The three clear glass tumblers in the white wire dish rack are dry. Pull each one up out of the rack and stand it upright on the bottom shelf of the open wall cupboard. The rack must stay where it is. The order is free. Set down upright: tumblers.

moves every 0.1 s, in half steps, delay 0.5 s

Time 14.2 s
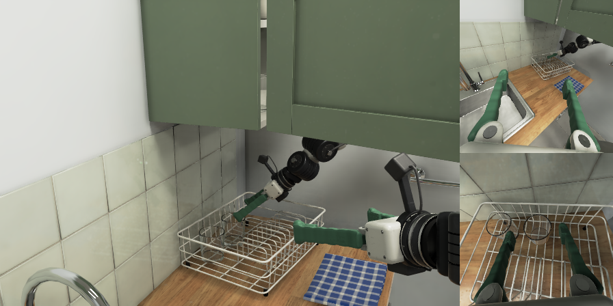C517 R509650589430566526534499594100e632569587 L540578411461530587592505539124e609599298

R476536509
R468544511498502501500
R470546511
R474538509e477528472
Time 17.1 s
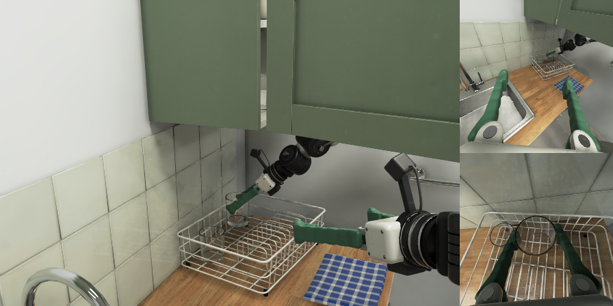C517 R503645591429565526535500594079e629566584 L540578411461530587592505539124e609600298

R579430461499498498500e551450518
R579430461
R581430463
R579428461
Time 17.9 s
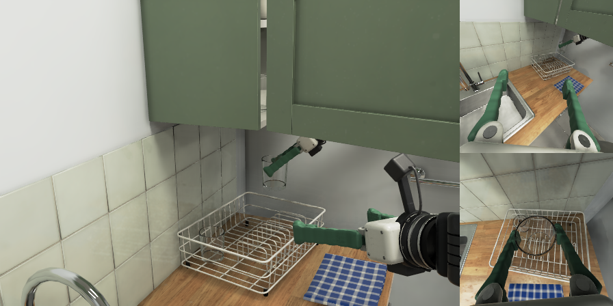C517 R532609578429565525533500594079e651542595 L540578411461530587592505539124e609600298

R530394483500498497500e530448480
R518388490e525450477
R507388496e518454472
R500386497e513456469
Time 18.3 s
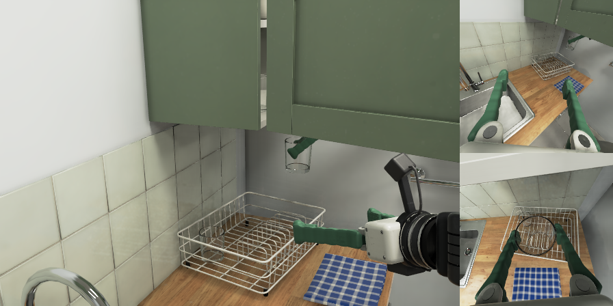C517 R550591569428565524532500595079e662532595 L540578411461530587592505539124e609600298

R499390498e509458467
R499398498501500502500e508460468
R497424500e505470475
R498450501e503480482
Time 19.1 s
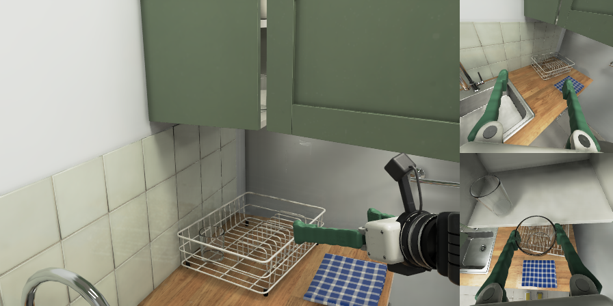C517 R557545565429566523531500595079e671512584 L540578411461530587592505539124e609599298

R500498500
R484500505
R463502512
R437506521
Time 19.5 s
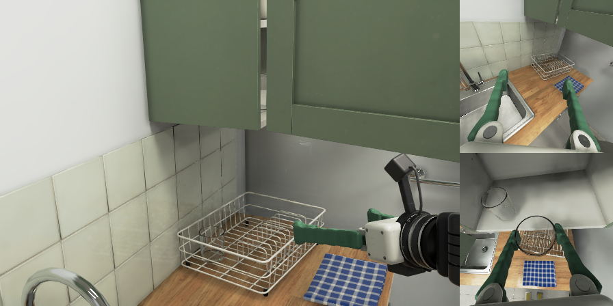C517 R557539565429566524531500595079e671509582 L540578411461530587592505539124e609600298

R418506526e450508479
R409506528500500503500e444508473
R412504528e443510471
R431506523
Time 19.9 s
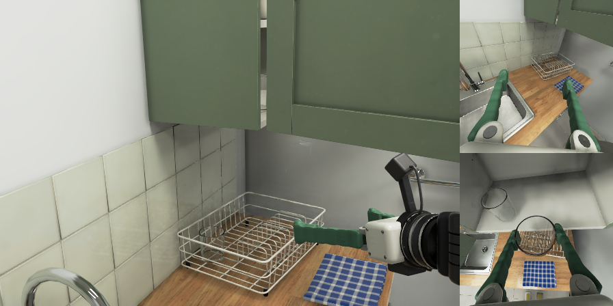C517 R556538566428566524531500595079e670509581 L541578411461530587592505539124e609600298

R451508516
R472514510
R487512506
R496508501
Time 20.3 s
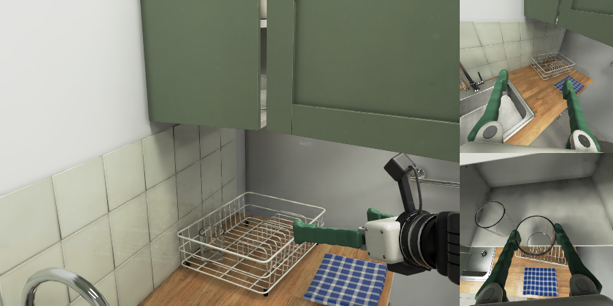C517 R539540571429566523531500595079e659511577 L540578411461530587592505539124e609600298

hold
hold
hold
R500502500500500500516
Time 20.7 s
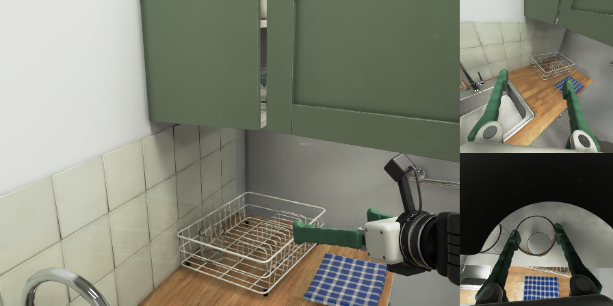C517 R528542575428566523531500595079e650513573 L540578411461530587592505539124e609600298

hold
hold
hold
R503498497
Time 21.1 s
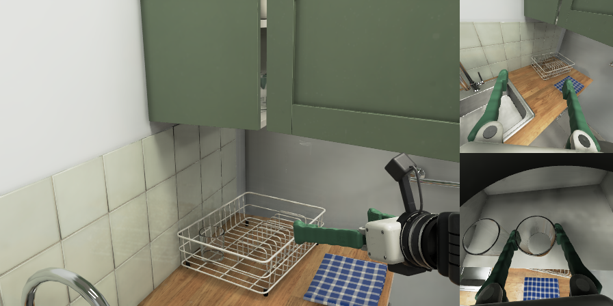C517 R527543575428565523531500595079e650514573 L540578411461530587592505539124e609600298

R518498493
R537498488
R563496482
R582498474e558488530
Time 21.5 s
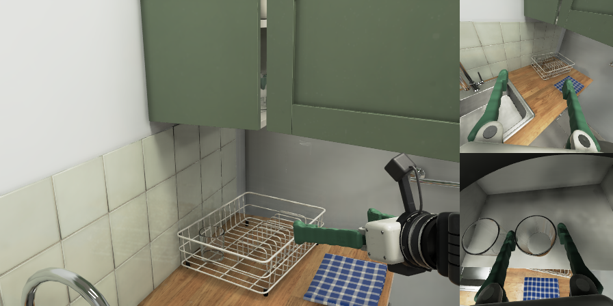C517 R527544575428565523531500595095e650514573 L540578411461530587592505539124e609600298

R592510467e562490532
R589530461e555500533
R562562462e531516532
R529592469e504528527
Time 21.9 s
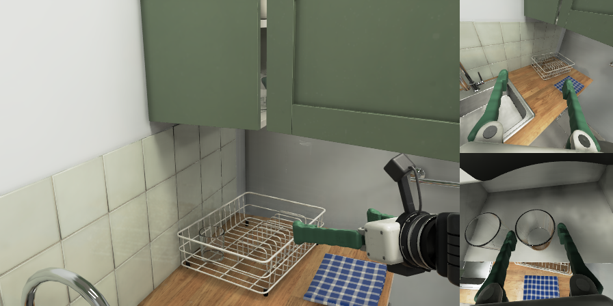C517 R532543573428565524531500595095e653514575 L540578411461530587592505539124e609600298

R503608472497498497500e485534523
R489610478497496497500e474538519
R482608481e466540515
R476606483500496500505e460544512
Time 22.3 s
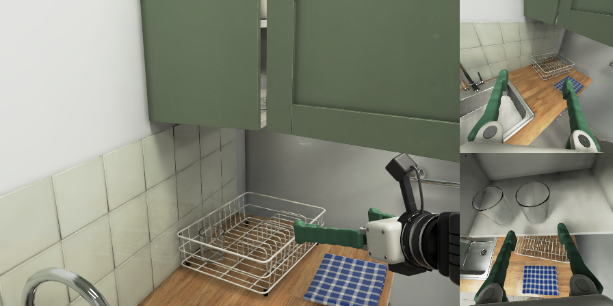C517 R551547566427564524531500595095e666512583 L541578411461530587592505539124e609600298

R466602487500496500500e457544507
R457602491499496498500e453550505
R446596497500496500500e451554504
R443594503e450554499
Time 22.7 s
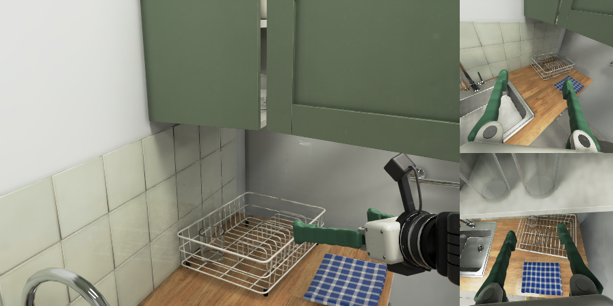C517 R552567561428565523530500595095e664519588 L540578411461530587592505539124e609600298

R435586506500496500500e452552495
R429582508
R426580511
R425578512500496503500
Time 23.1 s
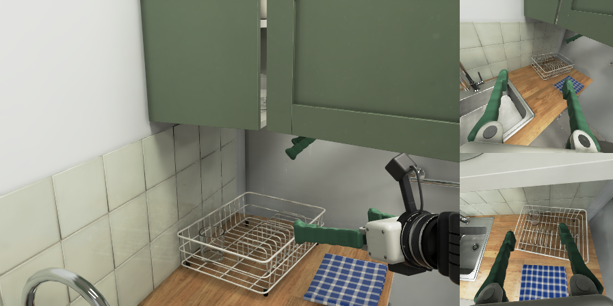C517 R543592558428566521528500596100e654529590 L541578411461530587592505539124e609599298

R425580512e457556486
R426580514501496502500e455552477
R425576512501496502500e456558474
R426580511e452562467
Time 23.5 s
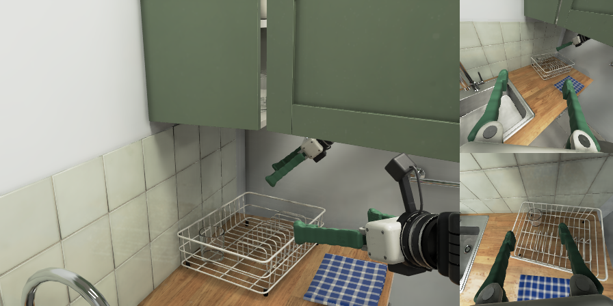C517 R529611559428566520526500597100e643541588 L541578411461530587592505539124e609600298

R426576511500498503500e456556461
R432570512
R444554510501498502500
R461542506
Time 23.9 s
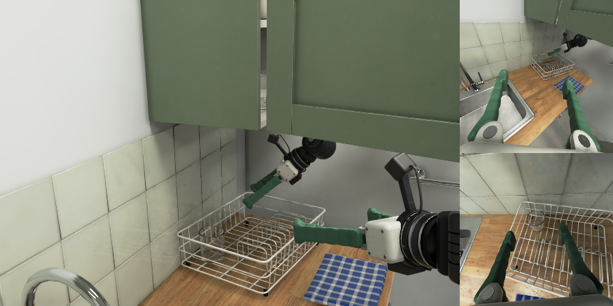C517 R515626562427566518524500597100e633553584 L540578411461530587592505539124e609599298

R475522505
R487510503
R496504501
R498502501
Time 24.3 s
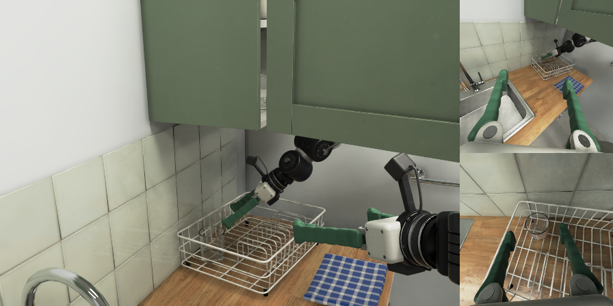C517 R498645564427566517523500597100e623566576 L540578411461530587592505539124e609599298

hold
hold
R491508505
R482520510
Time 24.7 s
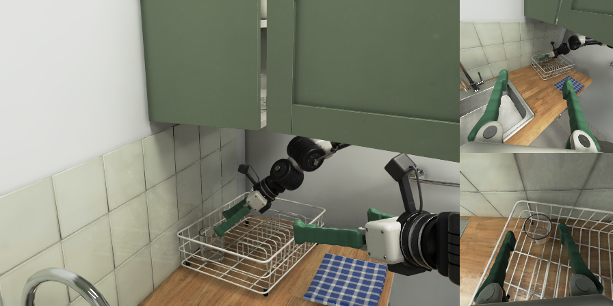C517 R493650565427566517522500598100e619572570 L540578411461530587592505539124e609599298

R474536509498500501500
R468546508
R468546508
R471538506
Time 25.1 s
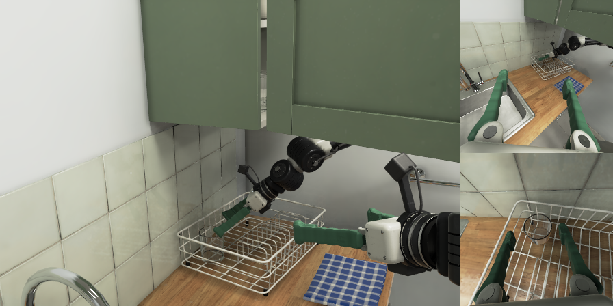C517 R493650565426566517522500598100e618573570 L540578411461530587592505539124e609600298

R478530505
R485524504
R491512502
hold
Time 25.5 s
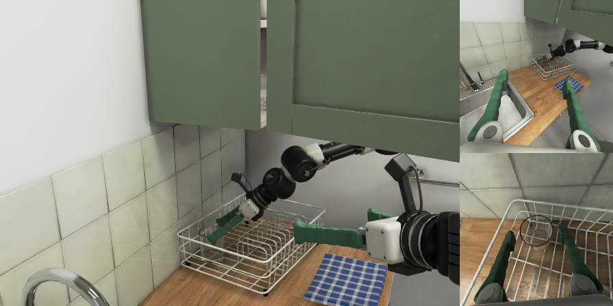C517 R487658567426566516522501598100e615580565 L540578411461530587592505539124e609599298

hold
R500500500500500500462
hold
hold
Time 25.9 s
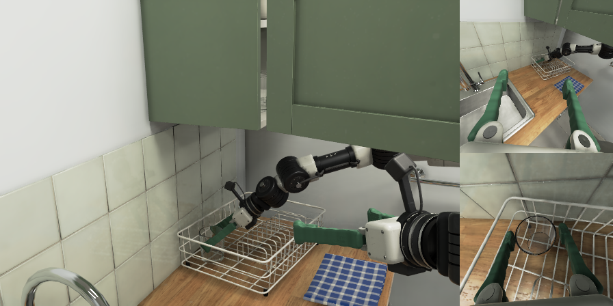C517 R483664568426566516522501598100e612588556 L540578411461530587592505539124e609599298

hold
hold
hold
hold
hold
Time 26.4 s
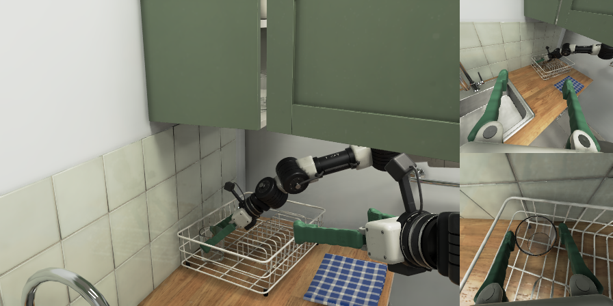C517 R482664568426565516522501598097e611589555 L540578411461530587592505539124e609600298

R504482499
R507462496e503460523
R509436495
R515424493
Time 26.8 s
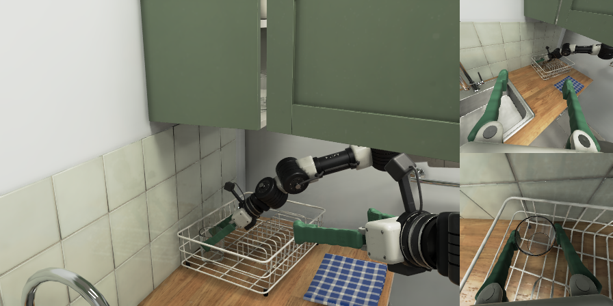C517 R482665568426565516522501598079e611589555 L540578411461530587592505539124e609600298

R521406491
R526396491e522422539
R539396491e530418543
R555404489e539420548
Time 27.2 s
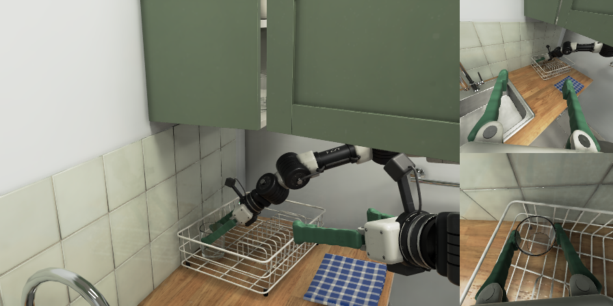C517 R483661568426565516522500598078e612585557 L540578411461530587592505539124e609600298

R570412487499502498500
R581422486499504498500
R587430486
R590434486500504500500e555444543
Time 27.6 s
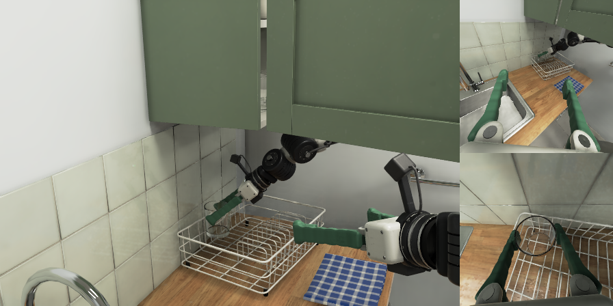C517 R487642566426565517522500598078e616570566 L540578411461530587592505539124e609600298

R592434487e555442535
R591434485500504497500e553448527
R591436485500504497500e550450521
R590434486499504498500e554448518
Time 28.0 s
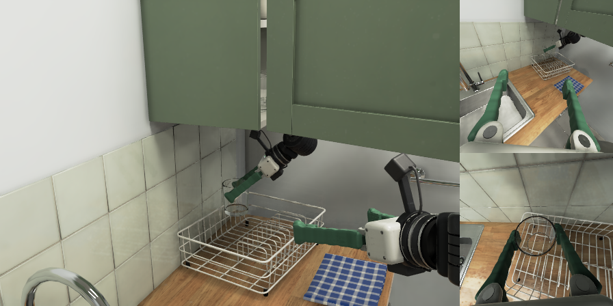C517 R501623563426565518524500597078e626555577 L540578411461530587592505539124e609600298

R591434491499504498500e554450515
R589428492500504497500e554448510
R581424498500504497500e555450507
R572416506500504500500e558450504
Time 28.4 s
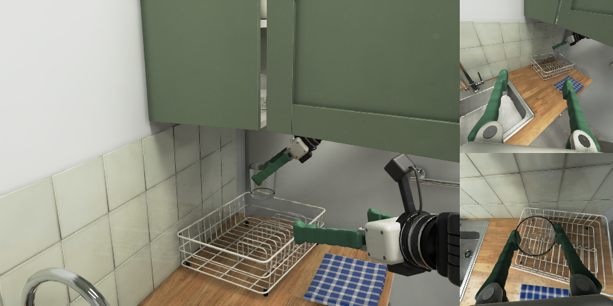C517 R523607560427565520526500596078e638544585 L540578411461530587592505539124e609600298

R562410519500506500500
R553404527
R539400535500504497500
R530398543502504499500e547466495
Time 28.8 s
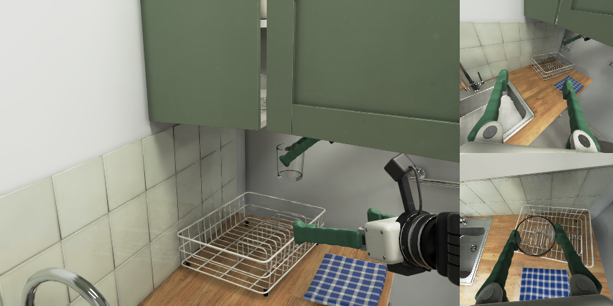C517 R543593558428566521528500596078e650533589 L540578411461530587592505539124e609600298

R522398546500506500500e545466492
R521398548e538472492
R521402545500504500500e531472490
R518412542e525474487
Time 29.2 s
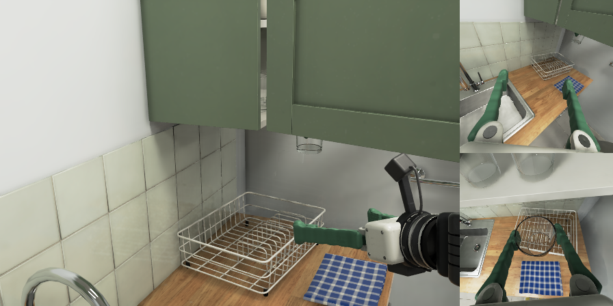C517 R555573562428565524531500595078e663524591 L540578411461530587592505539124e609600298

R512432531e518480488
R509456521
R503476510
hold
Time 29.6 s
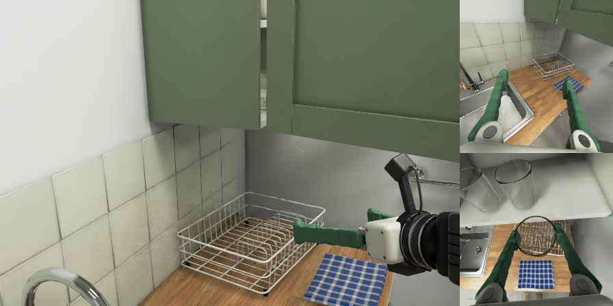C517 R560551572429566525534500594078e673517590 L540578411461530587592505539124e609600298

hold
hold
R493500511
R482500525500502500500
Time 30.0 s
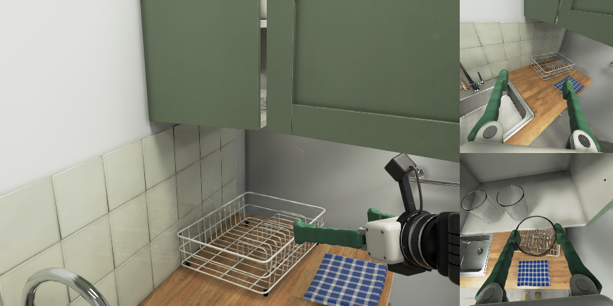C517 R563539578430566526535500594078e677513588 L540578411461530587592505539124e609600298

R469502544500506500500
R459504557501510502500
R448506563501512502500
R443506560501512502500e458500483
R438504551501510502500e454500478
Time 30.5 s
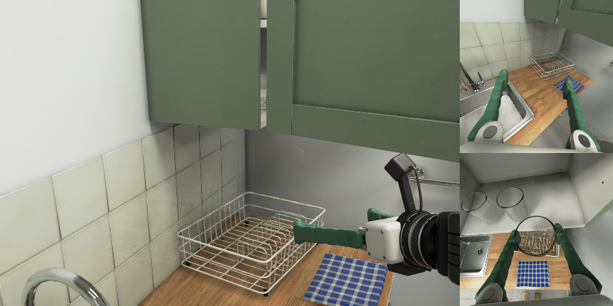C517 R563539579430566526535500594078e677513588 L540578411461530587592505539124e609600298

R439504539501508502500e453502477
R452510526
R467508517
R485512510
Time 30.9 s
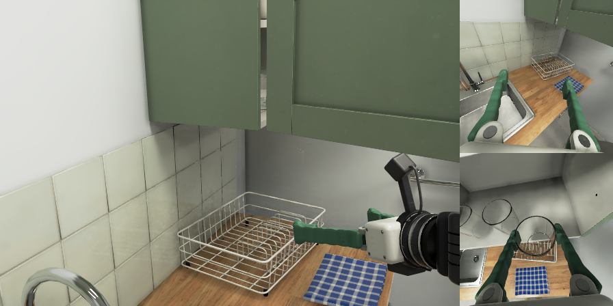C517 R555540589431566530540500592078e670514587 L540578411461530587592505539124e609600298

R494512505
hold
hold
hold
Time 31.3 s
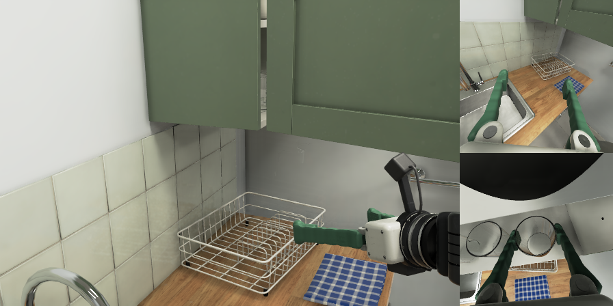C517 R541541600433566534546500589078e660515582 L540578411461530587592505539124e609599298

R499504498500500500516
hold
hold
hold
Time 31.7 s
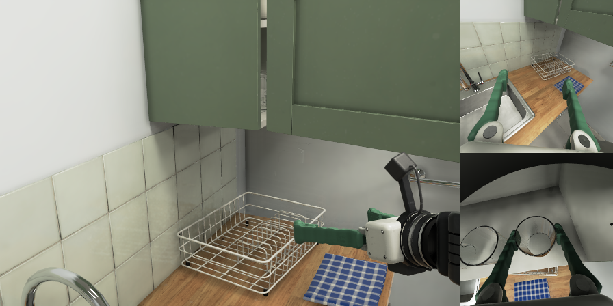C517 R539543601433565535546500589078e659516582 L541578411461530587592505539124e609599298

hold
hold
R504498499
R515498493
R530498486
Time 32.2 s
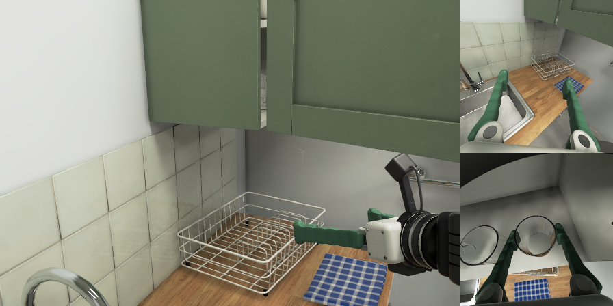C517 R539544601432565534546500589082e659516583 L541578411461530587592505539124e609599298

R551496474
R568494463e551490518
R577500452e554488515
R578510441e547492513
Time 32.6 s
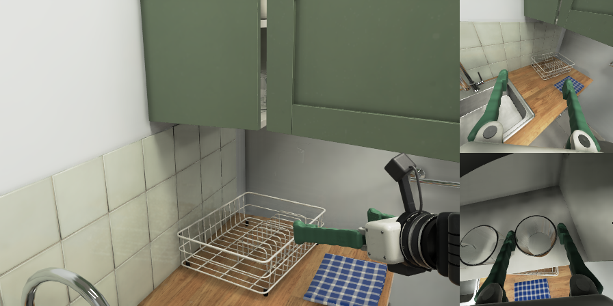C517 R539544601433565535546500589095e659516583 L540578411461530587592505539124e609599298

R564526430e532496508
R551538423
R541544423e512484490
R536538430499500496500e513472481
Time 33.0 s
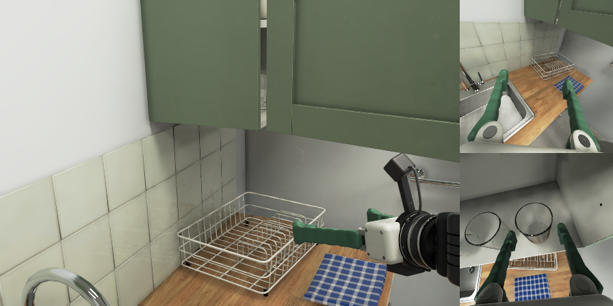C517 R549543596432565535546500589095e667515586 L540578411461530587592505539124e609600298

R528530446e505478483
R519520464e501492492
R509512482
hold
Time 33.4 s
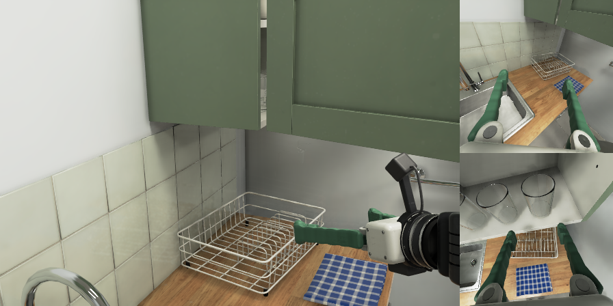C517 R563548581432564535546500589095e675515589 L541578411461530587592505539124e609600298

hold
hold
hold
hold
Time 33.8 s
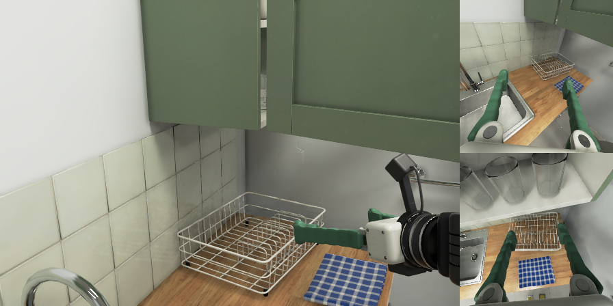C517 R569554570433565535546499589095e677511586 L541578411461530587592505539124e609600298

hold
hold
hold
hold
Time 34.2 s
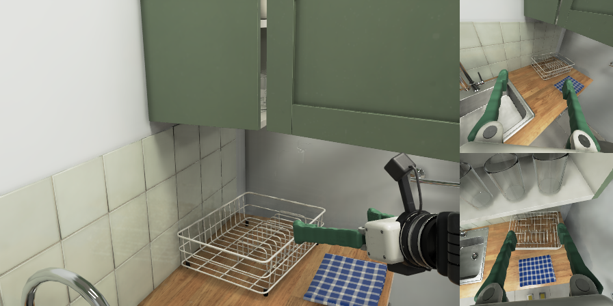C517 R570555569433566535546500589095e677511586 L540578411461530587592505539124e609600298

hold
hold
hold
hold
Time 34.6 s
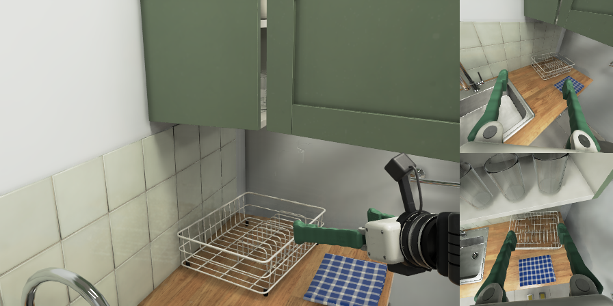C517 R570555569433566535546500589095e677511586 L540578411461530587592505539124e609600298

hold
hold
hold
hold
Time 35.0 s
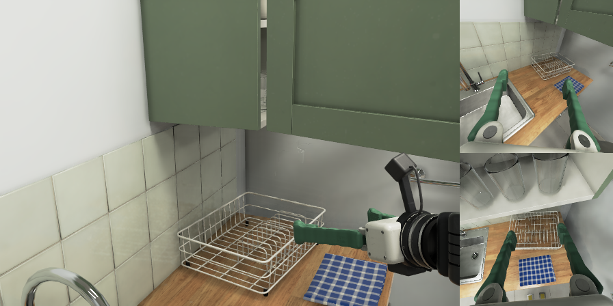C517 R570555569433566535546500589095e677511586 L540578411461530587592505539124e609600298

hold
hold
hold
hold
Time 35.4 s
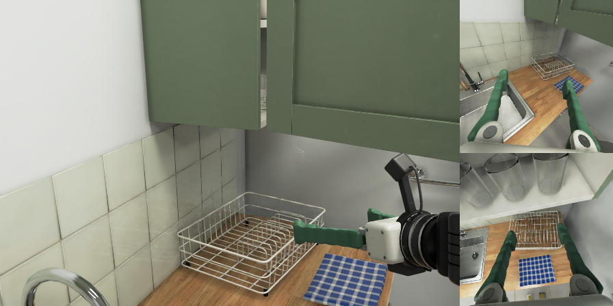C517 R570555569433566535546500589095e677511586 L540578411461530587592505539124e609600298

done
